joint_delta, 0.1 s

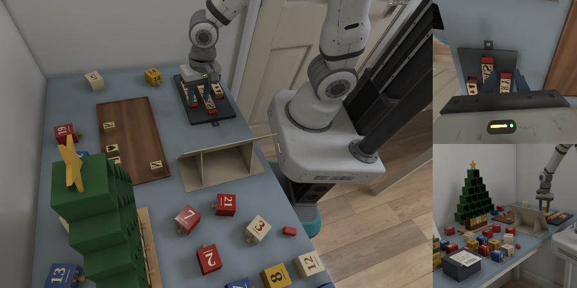R joints 1 14 131 0 35 63, 438 -10 78, 1 0 -100, 90 43 1, 40. Torso joints 434. Base. Camera 463 564 601, -11 -60 -79, -99 4 11

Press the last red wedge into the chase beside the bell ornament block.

R431461528501511413500 B500500500
